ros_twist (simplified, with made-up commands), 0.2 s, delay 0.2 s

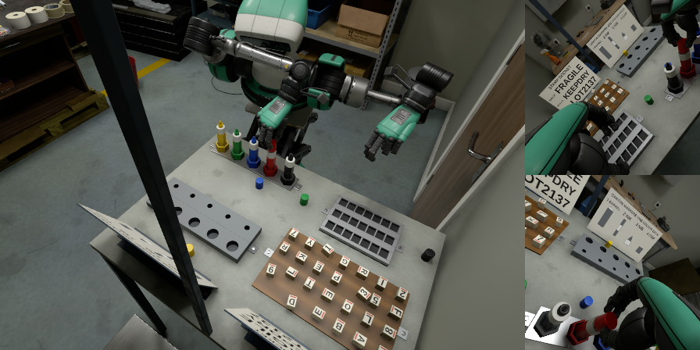R 425 142 1002, 1 -4 -100, 94 -35 3, 18, tips 15 29 124, 24 62 125, 6 62 125, -10 42 56, -22 41 51. L 386 440 1063, 0 0 -100, -91 42 0, 47, tips 15 -16 125, 24 -78 126, 7 -77 125, -10 -40 66, -21 -39 60. Base. Camera 1084 399 1639, -61 -26 -75, -43 90 3

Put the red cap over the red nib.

right_twist: {linear: {x: 0.001, y: 0.001, z: 0.002}, angular: {x: 0.00, y: 0.00, z: 0.00}}
right_gripper: {position: 0.003}
right_thumb: {thumb_x: 0.000, thumb_y: -0.013, thumb_z: 0.005}
right_index: {index_x: 0.000, index_y: 0.000, index_z: 0.000}
right_middle: {middle_x: 0.001, middle_y: 0.007, middle_z: 0.004}
right_ring: {ring_x: 0.000, ring_y: 0.000, ring_z: 0.000}
right_little: {little_x: 0.000, little_y: 0.000, little_z: 0.000}
left_twist: {linear: {x: 0.000, y: 0.000, z: 0.000}, angular: {x: 0.00, y: 0.00, z: 0.00}}
left_gripper: {position: 0.046}
left_thumb: {thumb_x: 0.000, thumb_y: 0.000, thumb_z: 0.000}
left_index: {index_x: 0.000, index_y: 0.000, index_z: 0.000}
left_middle: {middle_x: 0.000, middle_y: 0.000, middle_z: 0.000}
left_ring: {ring_x: 0.000, ring_y: 0.000, ring_z: 0.000}
left_little: {little_x: 0.000, little_y: 0.000, little_z: 0.000}
cmd_vel: {linear: {x: 0.000, y: 0.000}, angular: {z: 0.00}}
